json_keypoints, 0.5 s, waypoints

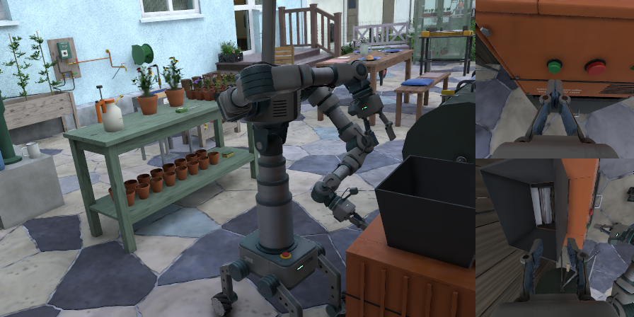R 545 -81 1016, 44 6 -90, -89 -11 -44, 45. L 463 -1 634, 86 11 -49, 12 -99 0, 0. Base. Camera 1107 -1195 1408, -70 63 -33, 69 72 -9
{"right": {"points": [492.3, -87.5, 1123.1, 574.2, -77.1, 1030.1, 516.3, -84.4, 1001.2]}, "left": {"points": [358.8, -13.9, 692.7, 463.7, -10.9, 633.7, 461.3, 8.9, 633.8]}, "base": [0.0, 0.0, 0.000]}

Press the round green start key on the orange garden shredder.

{"right": {"points": [492.4, -85.1, 1123.3, 573.8, -74.9, 1029.8, 515.8, -82.2, 1001.2]}, "left": {"points": [359.0, -13.6, 693.0, 463.8, -10.9, 633.9, 461.4, 9.0, 633.9]}, "base": [0.0, -0.1, 0.000]}
